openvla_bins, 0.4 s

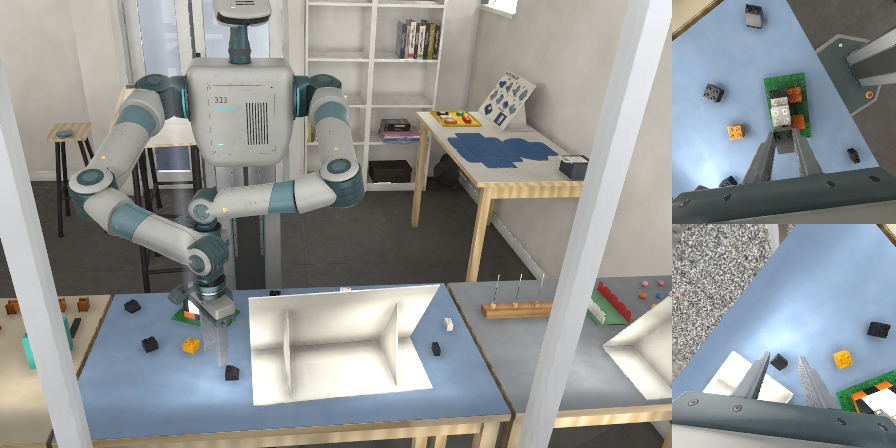R -277 296 1276, -3 89 46, -63 -37 68, 52. L -328 185 1471, -4 89 45, 31 -42 85, 31. Base. Camera 934, 3 -89 -45

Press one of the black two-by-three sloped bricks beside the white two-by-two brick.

128 128 128 128 128 128 103 125 131 131 128 128 128 0 128 128 128
